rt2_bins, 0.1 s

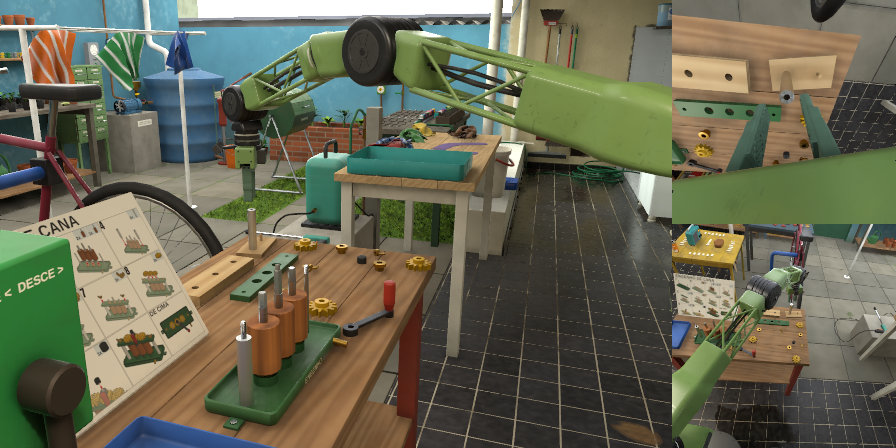R 1119 -356 150, -1 1 -100, 46 -89 -1, 40. Base. Camera 263 847 524, 43 -85 -29, -89 -45 0

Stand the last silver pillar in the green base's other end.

0 128 127 125 128 128 128 157 128 128 128
